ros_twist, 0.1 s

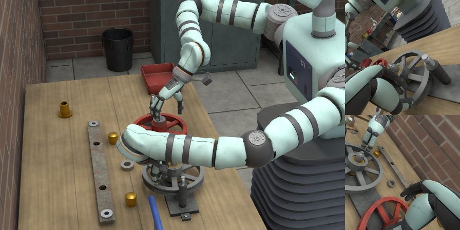R 495 -57 131, 0 0 -100, 97 26 0, 65, tips 12 1 104, 18 77 106, 3 78 105. L 569 175 76, 0 1 -100, 62 79 1, 18, tips 13 -25 104, 17 -55 105, 2 -56 105. Base. Camera 761 1247 970, -18 -83 -53, -98 21 0

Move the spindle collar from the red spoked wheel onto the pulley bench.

right_twist: {linear: {x: 0.053, y: -0.155, z: -0.039}, angular: {x: -0.03, y: -0.06, z: -0.69}}
right_gripper: {position: 0.065}
right_thumb: {thumb_x: 0.000, thumb_y: 0.000, thumb_z: 0.000}
right_index: {index_x: 0.000, index_y: 0.000, index_z: 0.000}
right_middle: {middle_x: 0.000, middle_y: 0.000, middle_z: 0.000}
left_twist: {linear: {x: 0.048, y: -0.088, z: 0.178}, angular: {x: -0.08, y: 0.01, z: 1.57}}
left_gripper: {position: 0.046}
left_thumb: {thumb_x: -0.001, thumb_y: 0.049, thumb_z: -0.001}
left_index: {index_x: 0.001, index_y: -0.047, index_z: -0.006}
left_middle: {middle_x: 0.001, middle_y: -0.048, middle_z: -0.005}
cmd_vel: {linear: {x: 0.000, y: 0.000}, angular: {z: 0.00}}
